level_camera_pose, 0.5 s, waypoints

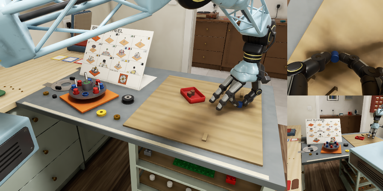R 387 431 728, -2 100 0, -99 -2 -15, 14, tips 0 -20 175, 30 107 170, 0 17 177, -30 108 170. Camera 474, -1 48 88, 100 2 0
R597608432498600500401498485014t500500500i500500500m500500500r500500500

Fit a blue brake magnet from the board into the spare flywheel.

R569597435499600500404499471000t500512495i500487506m500481492r500493504
